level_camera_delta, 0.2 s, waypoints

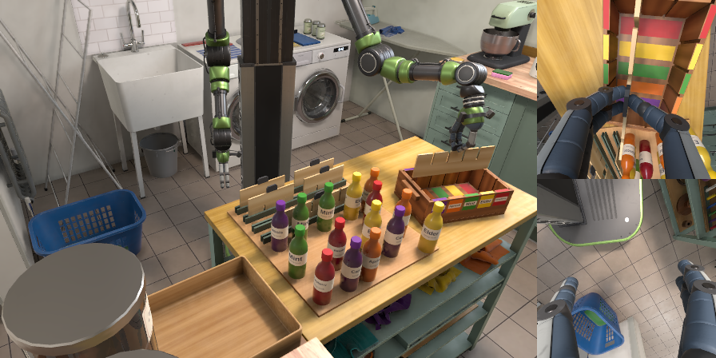R -188 1035 1548, 1 100 -9, 15 -9 -98, 126, tips 0 -75 146, 12 74 147, -12 74 147. L 639 657 1180, -3 99 11, 23 11 -97, 0, tips 0 8 144, 12 -7 146, -12 -7 146. Base. Camera 1731, 1 56 83, 100 -1 0

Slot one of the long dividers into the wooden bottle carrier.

R500500500i500500500m500500500 L500507501498500500500t500480489i500518490m500519490 B500500500
